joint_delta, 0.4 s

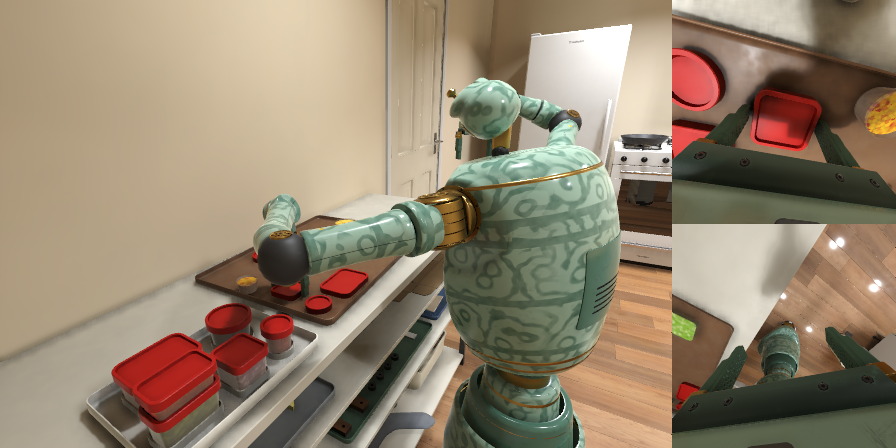R joints 165 66 -120 106 -115 141 -171, 412 -369 273, 1 0 -100, -42 -91 0, 110. L joints 89 79 -78 114 122 -108 -1, 440 402 18, 0 -1 -100, 94 35 0, 91. Torso joints 227. Base. Camera -325 814 484, 76 -57 -33, -61 -79 -5

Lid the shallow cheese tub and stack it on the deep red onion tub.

L498504502504496508495458 B500500500
